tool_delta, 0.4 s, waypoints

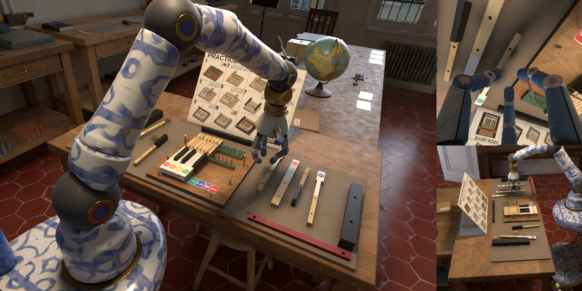R 166 483 686, -2 100 0, -89 -2 46, 29, tips 0 -22 147, 20 11 147, -20 11 147. Base. Camera 585, 3 55 84, 100 -5 0

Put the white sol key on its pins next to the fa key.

R496489536502499501499t500499500i499500500m500500500 B500500500
